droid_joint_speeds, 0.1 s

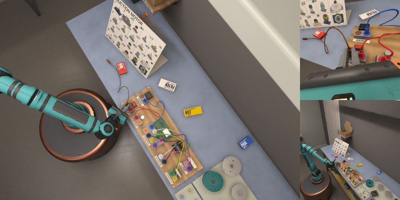R joints 81 -17 139 66 69 64, 311 -345 56, 86 3 -51, 4 -100 0, 11. Base. Camera 184 -614 1268, 19 14 -97, 57 -82 -1

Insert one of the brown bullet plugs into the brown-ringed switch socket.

[-0.01, 0.02, 0.02, 0.02, -0.02, -0.04, 1.00, 0.000, 0.000, 0.00]
